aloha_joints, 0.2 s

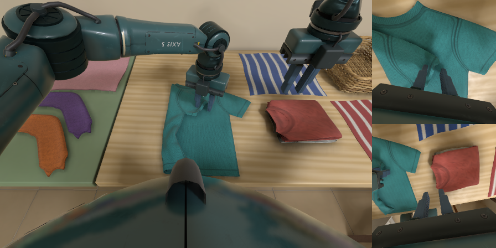R joints 112 56 -101 110 -76 93 -127, 421 -248 160, -1 0 -100, 0 -100 0, 23. L joints 94 -2 -106 65 -80 78 -139, 497 -58 22, -1 1 -100, -41 -91 -1, 30. Torso joints 304. Base. Head 0 52. Camera 104 0 425, 62 0 -79, 0 -100 0
[1.636, -0.034, -1.846, 1.140, -1.391, 1.360, -2.421, 0.27, 1.960, 0.979, -1.762, 1.918, -1.320, 1.628, -2.219, 0.21, 0.304, 0.000, 0.000, 0.000, -0.001, 0.906]

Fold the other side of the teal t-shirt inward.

[1.634, -0.056, -1.843, 1.130, -1.391, 1.362, -2.409, 0.27, 1.960, 0.979, -1.762, 1.918, -1.320, 1.628, -2.219, 0.21, 0.304, 0.000, 0.000, 0.000, 0.001, 0.906]
